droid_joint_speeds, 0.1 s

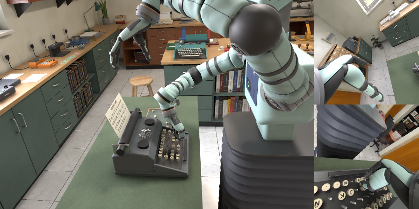R joints 55 32 -59 96 116 -96 -37, 368 -30 90, 9 -8 -99, -65 75 -12, 2, tips 12 30 104, 13 52 105, 5 36 56. L joints 138 72 -99 97 134 -115 115, 469 240 544, 0 0 -100, -86 -50 0, 81, tips 13 10 103, 18 -89 104, 3 -90 105. Torso joints 321. Base. Camera 306 888 746, 14 -88 -46, -99 -12 -7

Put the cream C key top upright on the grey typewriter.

[0.24, -0.54, -0.19, -0.49, 0.01, -0.16, -0.24, 1.00, 0.000, 0.000, 0.000, 0.000, 0.000, 0.000, 0.000, 0.000, 0.000, 0.00, -0.01, 0.00, 0.00, 0.00, 0.00, 0.00, 0.00, 0.000, 0.000, 0.000, 0.000, 0.000, 0.000, 0.000, 0.000, 0.000, 0.000, 0.000, 0.000, 0.00]
